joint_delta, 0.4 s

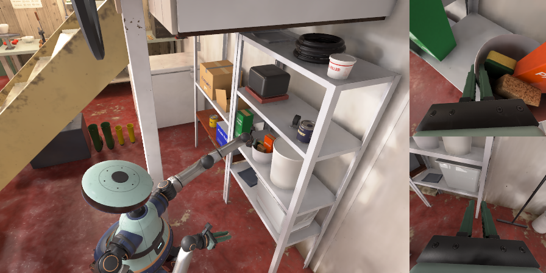R joints 58 1 -45 113 -143 80 20, 452 137 830, 52 74 -43, 82 -57 1, 15. L joints 111 64 -72 20 -147 70 40, 376 868 859, 13 73 -68, 99 -6 12, 6. Torso joints 34. Camera 643 -558 1938, -34 74 -59, 91 42 1

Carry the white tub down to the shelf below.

R501499500498500500500500 L510463492422484449488494
